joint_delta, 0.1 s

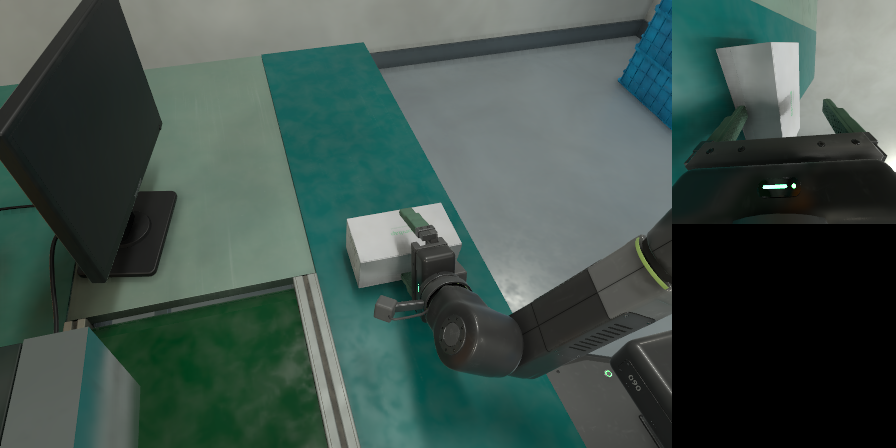R joints 14 46 107 -92 64 61, 502 -313 828, 0 -93 -38, 0 -38 93, 110. Torso joints 314. Camera 718 93 1411, -15 -63 -76, -97 23 0

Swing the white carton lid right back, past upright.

R500494500504500493500
